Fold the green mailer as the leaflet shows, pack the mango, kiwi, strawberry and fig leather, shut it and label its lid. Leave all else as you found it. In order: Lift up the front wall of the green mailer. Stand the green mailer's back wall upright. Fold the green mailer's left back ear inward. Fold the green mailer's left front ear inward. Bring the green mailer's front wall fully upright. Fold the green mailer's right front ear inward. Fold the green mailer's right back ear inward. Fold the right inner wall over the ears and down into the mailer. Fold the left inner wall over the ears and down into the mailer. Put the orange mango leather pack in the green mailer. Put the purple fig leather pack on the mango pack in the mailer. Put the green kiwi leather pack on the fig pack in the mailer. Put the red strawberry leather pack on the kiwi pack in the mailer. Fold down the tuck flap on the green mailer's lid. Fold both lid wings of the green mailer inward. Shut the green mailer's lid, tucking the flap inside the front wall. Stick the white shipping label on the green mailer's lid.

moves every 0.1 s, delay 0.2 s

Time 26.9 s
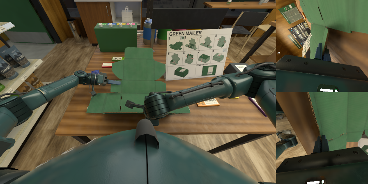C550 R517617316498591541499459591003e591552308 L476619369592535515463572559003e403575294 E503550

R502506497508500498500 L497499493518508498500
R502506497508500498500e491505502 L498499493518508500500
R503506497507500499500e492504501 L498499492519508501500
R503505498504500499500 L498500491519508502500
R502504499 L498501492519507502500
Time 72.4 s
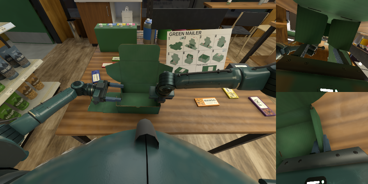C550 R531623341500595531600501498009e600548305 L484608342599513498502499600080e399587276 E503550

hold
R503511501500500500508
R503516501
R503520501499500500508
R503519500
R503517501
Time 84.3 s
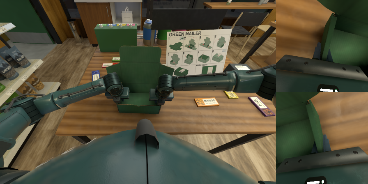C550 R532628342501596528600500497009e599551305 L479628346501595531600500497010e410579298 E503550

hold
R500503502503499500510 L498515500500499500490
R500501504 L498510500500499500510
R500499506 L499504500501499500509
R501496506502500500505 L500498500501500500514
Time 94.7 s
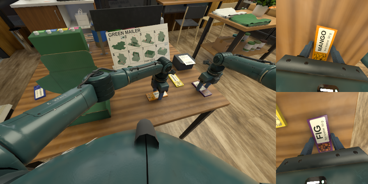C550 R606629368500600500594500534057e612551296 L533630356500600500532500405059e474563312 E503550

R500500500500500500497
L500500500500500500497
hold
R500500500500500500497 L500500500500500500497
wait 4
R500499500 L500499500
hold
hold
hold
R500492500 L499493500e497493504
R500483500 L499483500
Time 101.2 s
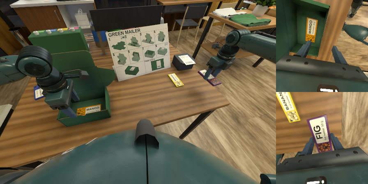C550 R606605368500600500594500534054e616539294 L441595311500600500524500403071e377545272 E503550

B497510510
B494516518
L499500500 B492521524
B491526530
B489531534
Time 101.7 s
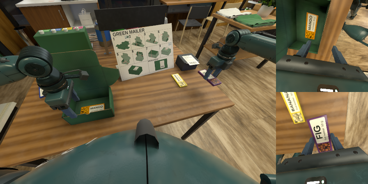C550 R606605368500600500594500534054e616539294 L441595310500600500524500403071e377545272 E503550

B488533537
B488534538
B488534538
B488533537
B489530534
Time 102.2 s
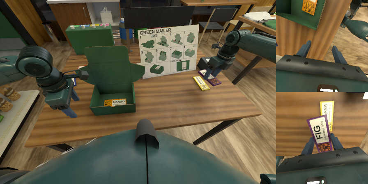C550 R606605368500600500594500534054e614539295 L441595311500600500524500403071e374545270 E503550

B490526530
B492521524
B495515517
B497509510
hold
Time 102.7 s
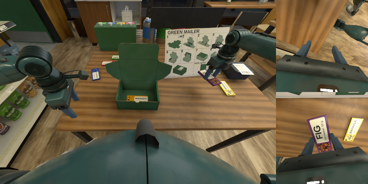C550 R606605368500600500594500534054e616539294 L441595311500600500524500403071e377545272 E503550

hold
hold
hold
hold
R496499497500492500500
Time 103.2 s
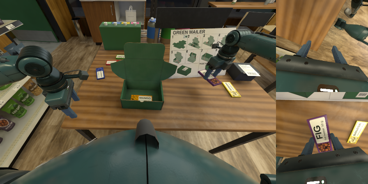C550 R606605368500600500594500534054e616539294 L441595311500600500524500403071e377545272 E503550

R492498494500484500500
R489497492500481500500
R489496492500481500500
R490497493500482500500
R490497493500482500500
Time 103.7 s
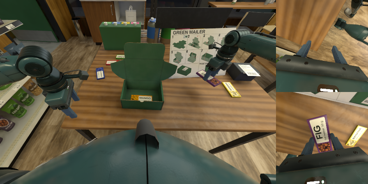C550 R603604365500600500586500551054e618539292 L441595311500600500524500403071e377545272 E503550

R490497492500481500500
R490497492500481500500
R490497493500481500500e503496498
R489497493500482500500e502496498
R489498493500482500500e502498497
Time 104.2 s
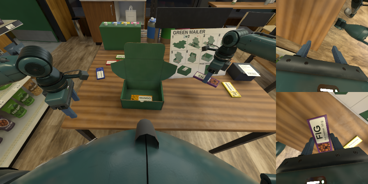C550 R598602361500600500563500578054e620539290 L441595311500600500524500403071e377545272 E503550

R490498492500481500500e502499498
R490497492500481500500e502498498
R490497492500482500500e502498498
R487498491500482500500
R483498490500482500500
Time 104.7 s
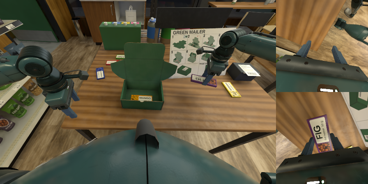C550 R592601357500600500532500595054e621537288 L441595311500600500524500403071e377545272 E503550

R476498486500487500500
R469498481500493500500
R463499477500497500500
R458500476
R454500476e491497510
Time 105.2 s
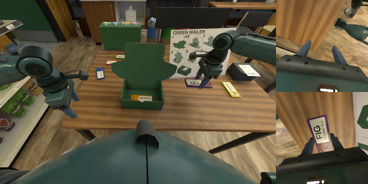C550 R581600350500600500506500600054e622537287 L441595311500600500524500403071e377545272 E503550

R452500479e485496516
R451501485e479497521
R450502492499500500500
R448501499
R447501504
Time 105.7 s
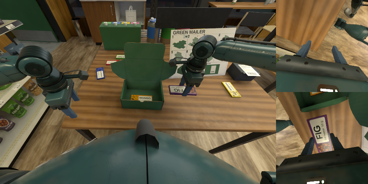C550 R556600338500600500505500600054e616535294 L441594311500600500524500403071e377545272 E503550

R446502507
R446503509
R447502509e454500521
R449504509
R463515510
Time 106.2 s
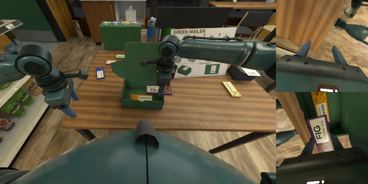C550 R531600340500600500505500600054e595537308 L441594311500600500524500403071e377545272 E503550

R479528510
R492534507
R497536504
R499534502
R500530501
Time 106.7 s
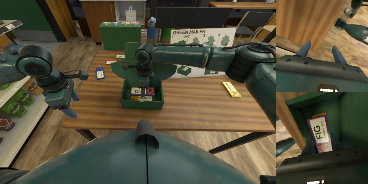C550 R511611345500600499505501600054e578543313 L441595311500600500524500403071e377545272 E503550

R500521500e498507499
R500512500501500500517
R500504500
R500501500500500500500
R500500500
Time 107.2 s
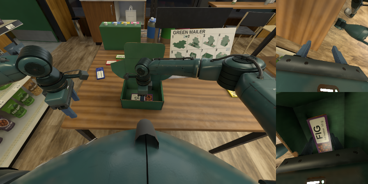C550 R510625345500600500505500600056e575550313 L441595311500600500524500403071e377545272 E503550

hold
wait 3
R501500500
hold
R501500500
hold
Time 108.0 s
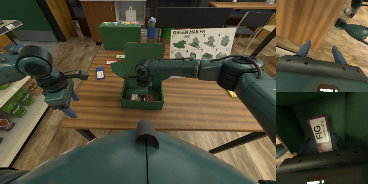C550 R510625345500600500505500600071e575550313 L441595311500600500524500403071e377545272 E503550

hold
R500478499
R500456498
R503449495
R509456490
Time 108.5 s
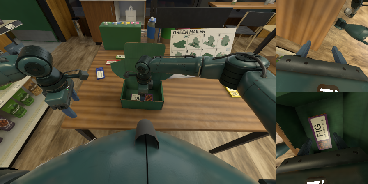C550 R511619345500600500505500600071e576548313 L441595311500600500524500403071e377545272 E503550

R520466481e527479494
R528475475e535482489
R520482482
R507484493
R500478499
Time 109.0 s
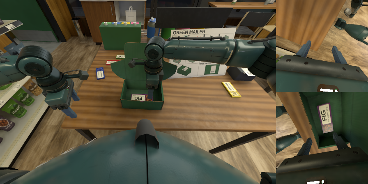C550 R520599336500600501505499600071e588536311 L441595311500600500524500403071e377545272 E503550

R500469500
R500462500
R500462500
R499476500
R499492500
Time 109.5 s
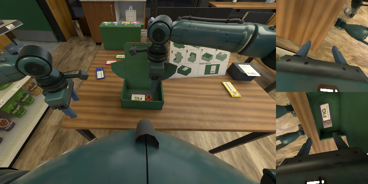C550 R520584336500600500505500600071e591530309 L441595311500600500524500403071e377545272 E503550

R500500500
hold
R500500500
B500501500
B500504501
B499509502
B499513503
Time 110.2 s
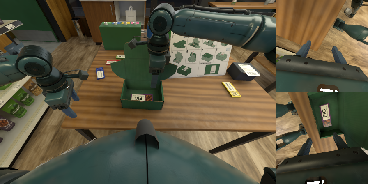C550 R520580336500600500505500600071e590527309 L441594311500600500524500403071e377545272 E503550

B498516503
B498518504
B498521505
B498524506
B497527506
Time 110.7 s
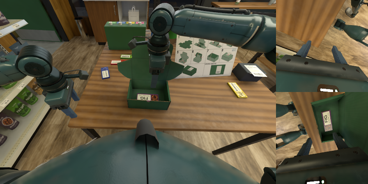C550 R520580336500600500505500600071e592527309 L441594311500600500524500403071e378545272 E503550

B497530507
B497532507
B497534508
B496535508
B496536508
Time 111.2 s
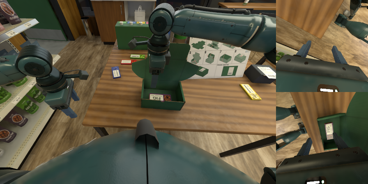C550 R520580336500600500505500600071e592527309 L441595311500600500524500403071e379545272 E503550

B496538508
B496539509
B496539509
B496539509
B496538509
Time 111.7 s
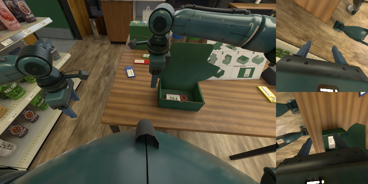C550 R520580336500600500505500600071e593527309 L441595311500600500524500403071e379545273 E503550

B496538509
B497537508
B497536508
B497534508
B496533508
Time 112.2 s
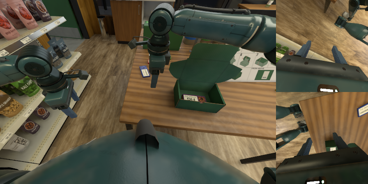C550 R520580336500600500505500600071e593527309 L441595311500600500524500403071e379545272 E503550

B497531507
B497529506
B498526506
B498523505
B498520505
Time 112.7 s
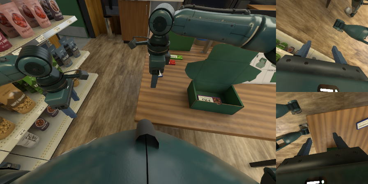C550 R520580336500600500505500600071e591527309 L441595311500600500524500403071e377545272 E503550

B498517504
B498514503
B499510502
B500507502
hold
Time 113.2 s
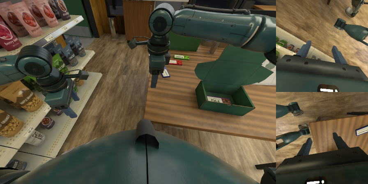C550 R520580336500600500505500600071e591527309 L441595311500600500524500403071e377545272 E503550

B500502499
B500503495
B501505491
B501508487
B502511483
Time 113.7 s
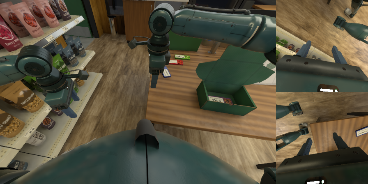C550 R520580336500600500505500600071e590527310 L441594311500600500524500403071e377545272 E503550

B502514479
B503516475
B503519470
B504521467
B505523463
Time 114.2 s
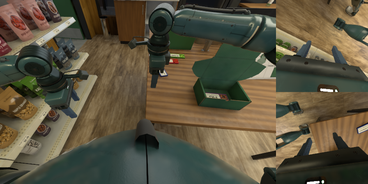C550 R520580336500600500505500600071e590527310 L441595311500600500524500403071e377545270 E503550

B505525460
B505527456
B506529453
B507531450
B507533448
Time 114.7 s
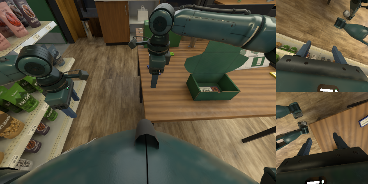C550 R520580336500600500505500600071e590527311 L441594311500600500524500403071e378545270 E503550

B507534445
B508535443
B508536442
B508538440
B508538438
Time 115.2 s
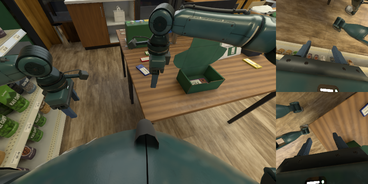C550 R520580336500600500505500600071e591527311 L441594311500600500524500403071e378545269 E503550

B509539437
B509539437
B509540436
B509540436
B509539437
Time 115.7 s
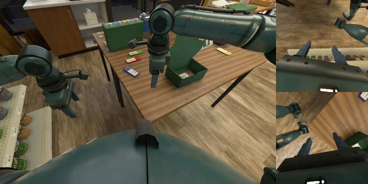C550 R520580336500600500505500600071e591527311 L441595311500600500524500403071e378545268 E503550

B508539437
B508538437
B508538438
B508538440
B508536442
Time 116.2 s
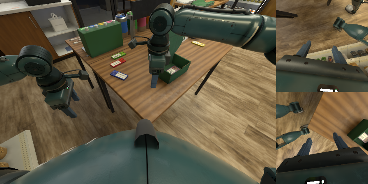C550 R520579336500600500505500600071e591527311 L441595311500600500524500403071e378545269 E503550

B508535444
B508534445
B507532448
B506530451
B506529453
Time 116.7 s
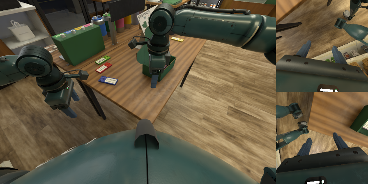C550 R520580336500600500505500600071e591527311 L441595311500600500524500403071e378545269 E503550

B505527456
B505525460
B504523464
B504521468
B503518471
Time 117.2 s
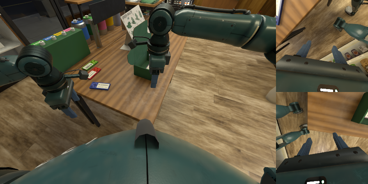C550 R520580336500600500505500600071e591527310 L441595311500600500524500403071e378545270 E503550

B503515475
B503513479
B502511483
B501508487
B501505492
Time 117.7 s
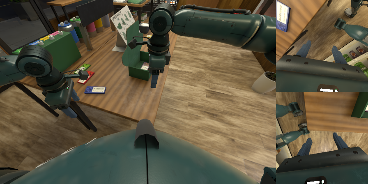C550 R520580336500600500505500600071e590527310 L441595311500600500524500403071e377545271 E503550

B501502496
B501502499
B502504501
B504509502
B507514503
